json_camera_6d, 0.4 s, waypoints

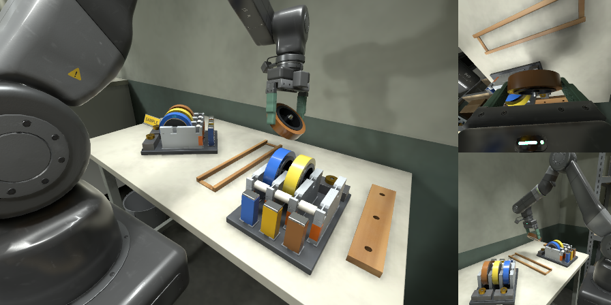R 148 -85 550, -2 99 17, 81 -9 58, 102. Base. Camera 331, 1 -89 -46
{"arm": {"position": [0.148, -0.085, 0.550], "rotation": [-0.591, -0.146, 0.794, 0.807, -0.086, 0.585], "gripper": 0.102}, "base": [0.000, 0.000, 0.000]}

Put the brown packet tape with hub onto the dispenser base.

{"arm": {"position": [0.165, -0.075, 0.458], "rotation": [-0.559, -0.522, 0.644, 0.741, 0.033, 0.670], "gripper": 0.092}, "base": [0.000, 0.000, 0.000]}
